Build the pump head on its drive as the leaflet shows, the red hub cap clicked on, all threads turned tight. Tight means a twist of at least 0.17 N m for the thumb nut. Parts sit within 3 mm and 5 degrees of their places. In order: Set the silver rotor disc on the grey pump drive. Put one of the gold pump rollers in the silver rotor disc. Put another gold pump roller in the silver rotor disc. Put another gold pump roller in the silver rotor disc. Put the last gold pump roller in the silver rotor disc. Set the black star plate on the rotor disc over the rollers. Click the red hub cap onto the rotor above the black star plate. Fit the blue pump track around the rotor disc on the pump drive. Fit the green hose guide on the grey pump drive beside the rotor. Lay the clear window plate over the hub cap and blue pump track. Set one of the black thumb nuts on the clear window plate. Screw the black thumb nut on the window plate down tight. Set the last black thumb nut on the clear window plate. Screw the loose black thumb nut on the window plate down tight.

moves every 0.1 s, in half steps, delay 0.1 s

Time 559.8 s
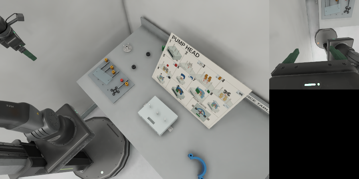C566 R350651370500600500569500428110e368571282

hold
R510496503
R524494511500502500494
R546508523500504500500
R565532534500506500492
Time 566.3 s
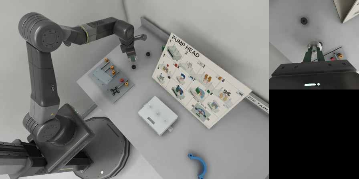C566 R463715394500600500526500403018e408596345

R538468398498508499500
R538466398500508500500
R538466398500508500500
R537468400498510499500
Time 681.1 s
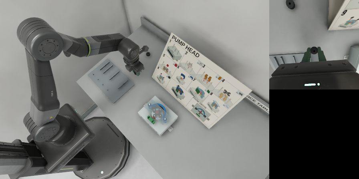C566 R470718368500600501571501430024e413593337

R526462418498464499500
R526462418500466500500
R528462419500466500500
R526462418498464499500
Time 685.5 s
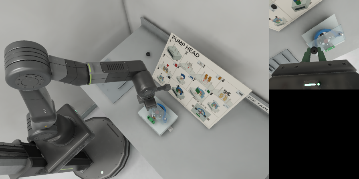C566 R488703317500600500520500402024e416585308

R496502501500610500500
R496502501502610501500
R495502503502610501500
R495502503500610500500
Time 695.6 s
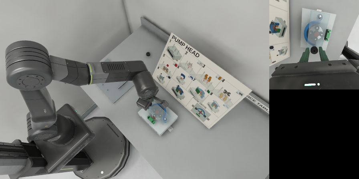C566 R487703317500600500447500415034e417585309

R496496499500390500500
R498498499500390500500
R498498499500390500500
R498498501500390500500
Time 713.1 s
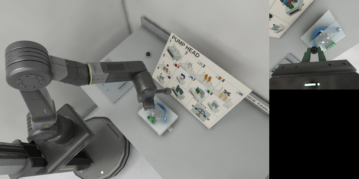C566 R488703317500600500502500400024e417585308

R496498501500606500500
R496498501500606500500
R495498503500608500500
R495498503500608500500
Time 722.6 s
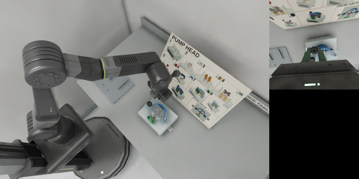C566 R501699321500600501566501425024e424590312

R513480412498464499500
R512486425500470500500
R508492438500476500500
R503504457498484499500
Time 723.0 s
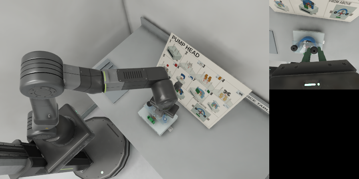C566 R505696303500600501582501443024e425589303

R500512475498490499500
R499512489
R499508496
hold
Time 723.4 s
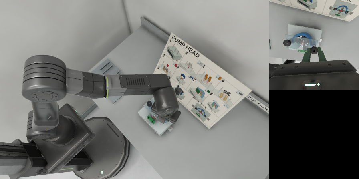C566 R506698298500600500586500449024e427590301

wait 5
R496498501
R495498503
hold
hold
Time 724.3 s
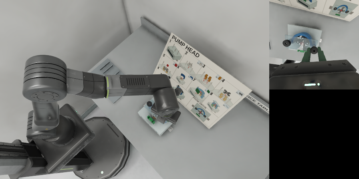C566 R506699298500600500586500449024e427590301

hold
R496504499
R496510499
R496514499
R496514501
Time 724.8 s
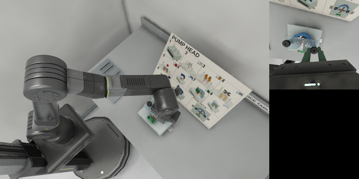C566 R505700298500600500586500449024e428591301

R496510501
R496506499
R498504499
R496504501
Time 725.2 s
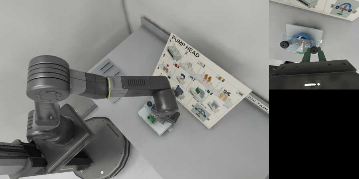C566 R505703298500600500586500449024e429591301

R496502501
hold
hold
R496502499500546500500
R496502499500592500500
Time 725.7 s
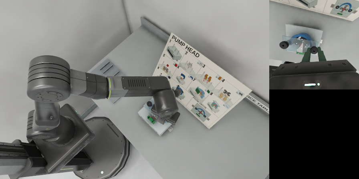C566 R505703298500600500586500449024e429592301

R496502499500610500500
R496502499500612500500
R496502499500612500500
R496502499500612500500
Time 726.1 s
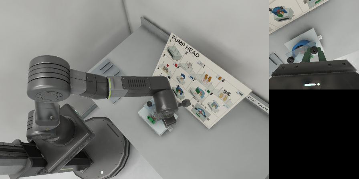C566 R505703298500600500528500404024e429592301

R496500499500612500500
R496500499500612500500
R496500499500612500500
R496500499500612500500
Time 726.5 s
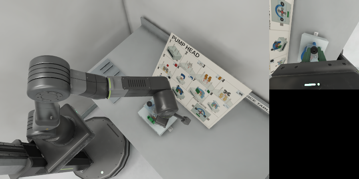C566 R505703299500600500448500415024e429592301

R496500499500612500500
R496500499500612500500
R496500499499612502500
R496500499499612502500
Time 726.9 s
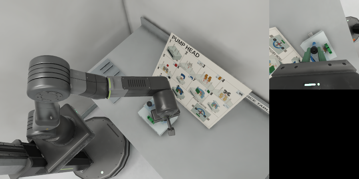C566 R505703299500600500402500482024e429592301

R496500499500612500500
R494500498500612500500
R494500498500610500500
R494500498500602500510
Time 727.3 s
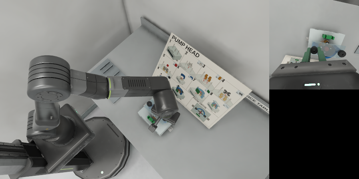C566 R506703299500600500421500561024e429592301

R494500498499566502500
R494500498499528502500
hold
hold
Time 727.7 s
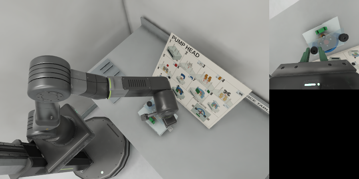C566 R505703298500600500461500592034e429592301

hold
hold
hold
R498498501501454498500
R498498501501408498500
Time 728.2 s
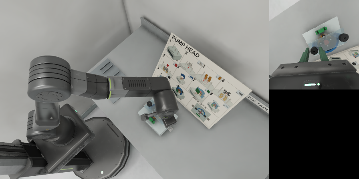C566 R505703298499600500457500590034e429592301

R496498499500390500500
R498498499500390500500
R498498499500390500500
R496498501500390500500
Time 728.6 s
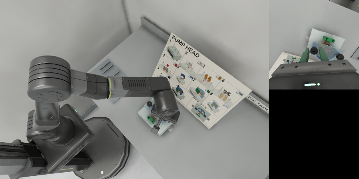C566 R505704298500600500405500531034e429592301

R496498501500390500500
R498498499501390498500
R498498499501390498500
R496498499500390500500
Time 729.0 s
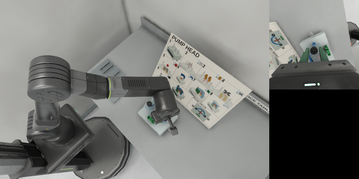C566 R505704298500600500413500450034e429592301

R498498501500388500500
R498498501500388500500
R496498499500390500500
R496498499500390500500
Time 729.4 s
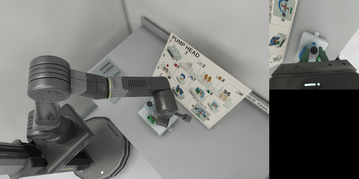C566 R505704298500600500479500402034e429592301

R498498499500390500500
R498498501500390500500
R496498501501390498500
R496498501501390498500
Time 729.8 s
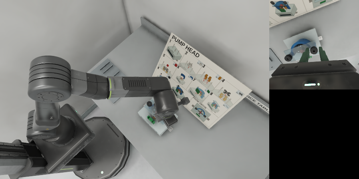C566 R505704298500600500549500413034e429592301

R498496499500390500500
R498498499498390499500
R496498499500390500500
R496498501500388500500
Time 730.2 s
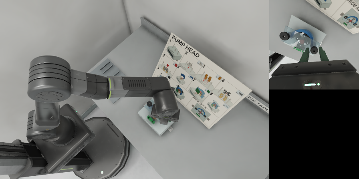C566 R505704298500600500597500477034e429592301

R498498499501388498500
R498498501501390498500
R496498501500390500500
R496498501500390500500
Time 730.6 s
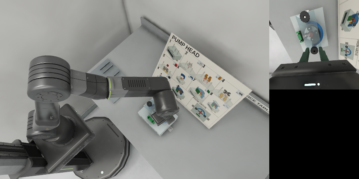C566 R505703298500600500576500565034e429592301

R498498499500390500500
R498498499500398500480
R498498499500434500500
R496498501501472498500
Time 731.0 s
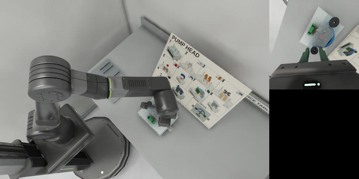C566 R505704298499600500509500600034e429592301

hold
R496498499
hold
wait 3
R496498499500546500500
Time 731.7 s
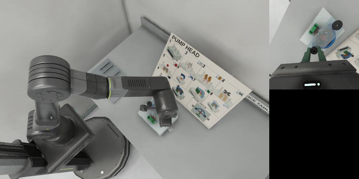C566 R505704298500600500503500600024e429592301

R496498499500594500500
R496498499500610500500
R496498499500612500500
R496498499500612500500
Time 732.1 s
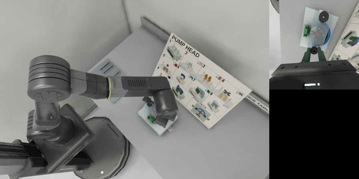C566 R505704298500600500545500589024e429592301

R496498499500612500500
R496498499500614500500
R496498499500614500500
R496498499500612500500
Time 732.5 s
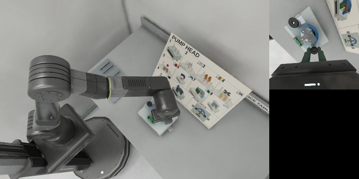C566 R505704298500600500596500527024e429592301

R496496499500612500500
R496496499500612500500
R496496499500612500500
R496496499500612500500
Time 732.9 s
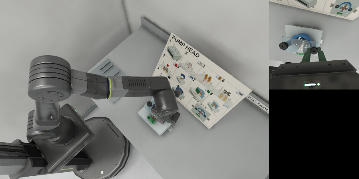C566 R505704298500600500579500439024e429592301

R496496499500614500500
R496496499500614500500
R496496499500612500500
R496496499500612500500
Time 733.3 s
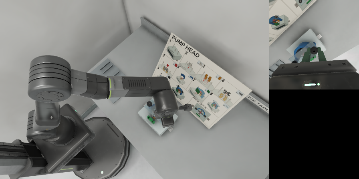C566 R505704298500600500507500400024e429592301

R496496499500612500500
R496496499500612500500
R496496499500612500500
R496496499500614500500
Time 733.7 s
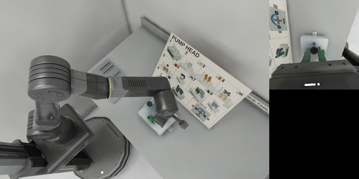C566 R505704298500600500439500421024e429592301

R496496499500614500500
R496496499500612500500
R496496499500612500500
R496496499500612500500
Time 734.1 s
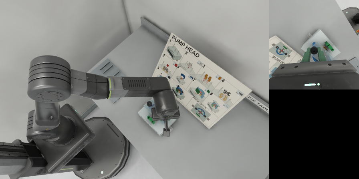C566 R505704298500600500400500492024e429592301

R496496499499612502500
R496496499499612502500
R496496499500606500510
R496496499500568500509
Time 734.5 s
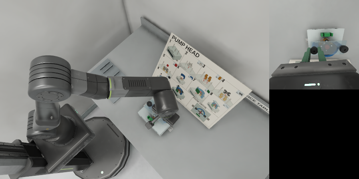C566 R505704298500600500427500568024e429592301

R496496499500528500500
hold
hold
hold
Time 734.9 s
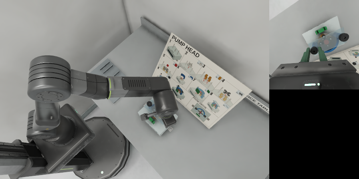C566 R505704298500600500461500592029e429592301

hold
hold
hold
R496498501500454500500
R496498501500408500500
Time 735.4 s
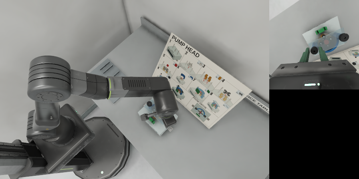C566 R505703298500600500457500590033e429592301

R498498501500390500500
R498498499500390500500
R496498499500390500500
R496498499501390498500
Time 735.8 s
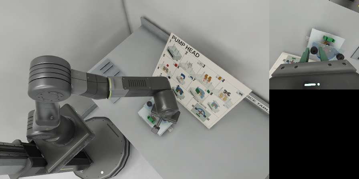C566 R505704298499600500405500531033e429592301

R498496501501388498500
R498496501500388500500
R498498499500390500500
R496500499500390500500
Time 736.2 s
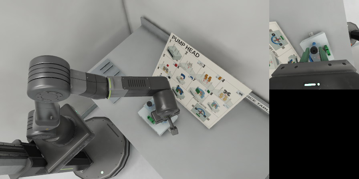C566 R505703298500600500413500450033e429592301

R496498499500390500500
R498498501500390500500
R498498501500390500500
R496498501500390500500
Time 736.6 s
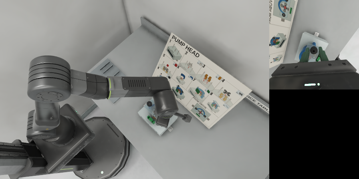C566 R505704298500600500478500402033e429592301

R496498499500390500500
R496498499500390500500
R498498499501390498500
R498498501501390498500
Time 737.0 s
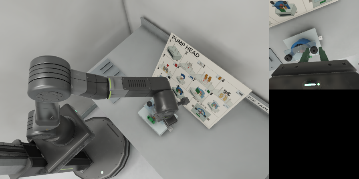C566 R505704298500600500558500418033e429592301

R496496501500390500500
R496496501500388500500
R498498499500388500500
R498498499501390498500
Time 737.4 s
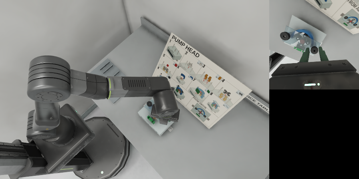C566 R505703298500600500597500478033e429592301

R498498499501390498500
R496498501498390499500
R496498501498390499500
R498498501500390500500
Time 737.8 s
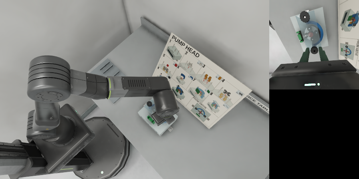C566 R505703298500600500576500565033e429592301

R498498499502390501500
R496498499500396500481
R496498499501434498500
R498498501501474498500
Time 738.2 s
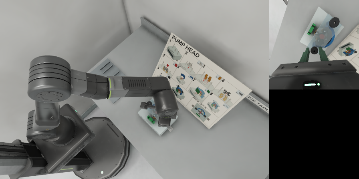C566 R505703298500600500509500600033e429592301

R498498499500494500500
hold
hold
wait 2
R498498499500546500500
